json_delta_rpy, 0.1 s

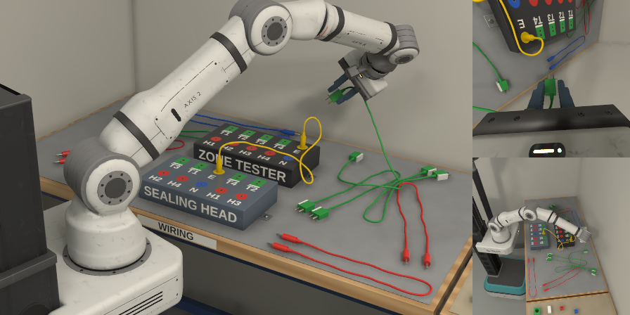R 735 -12 176, 3 70 -71, -9 71 70, 24. Base. Camera -632 -1001 805, 65 63 -43, 70 -71 2

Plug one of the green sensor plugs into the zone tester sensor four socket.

{"arm": {"position": {"x": -0.1, "y": 0.0, "z": 0.0}, "rotation": {"roll": -0.6, "pitch": -8.1, "yaw": 7.5}, "grip": 0.00}}
